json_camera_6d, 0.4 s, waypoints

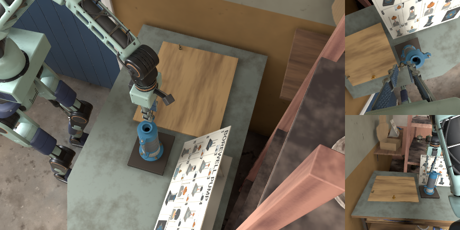R -72 -10 1124, 2 45 89, -36 84 -41, 29. Base. Camera 2054, -2 -45 -89
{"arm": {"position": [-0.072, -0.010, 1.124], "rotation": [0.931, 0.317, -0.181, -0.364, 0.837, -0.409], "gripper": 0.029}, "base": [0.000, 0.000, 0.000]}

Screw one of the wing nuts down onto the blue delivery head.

{"arm": {"position": [-0.072, -0.010, 1.125], "rotation": [0.849, 0.464, -0.254, -0.528, 0.764, -0.369], "gripper": 0.040}, "base": [0.000, 0.000, 0.000]}
